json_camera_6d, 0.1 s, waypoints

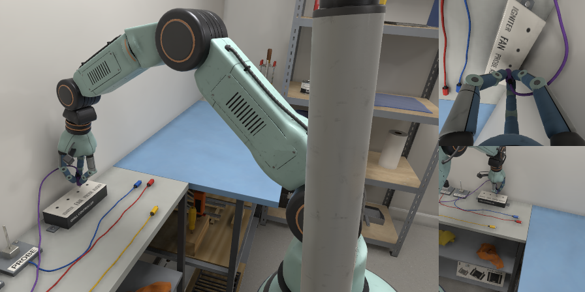R -396 84 849, -24 85 48, -90 -38 21, 8, tips 0 -18 147, 9 2 149, -8 3 149. Base. Camera 556, 7 -90 -42
{"arm": {"position": [-0.396, 0.084, 0.849], "rotation": [-0.360, 0.377, -0.853, -0.901, -0.377, 0.214], "gripper": 0.008, "thumb": [0.000, -0.018, 0.147], "index": [0.009, 0.002, 0.149], "middle": [-0.008, 0.003, 0.149]}, "base": [0.000, 0.000, 0.000]}

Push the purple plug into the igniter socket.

{"arm": {"position": [-0.418, 0.108, 0.800], "rotation": [-0.358, 0.376, -0.854, -0.901, -0.377, 0.212], "gripper": 0.025, "thumb": [0.000, 0.005, 0.134], "index": [-0.024, -0.014, 0.123], "middle": [0.024, -0.015, 0.122]}, "base": [0.000, 0.000, 0.000]}
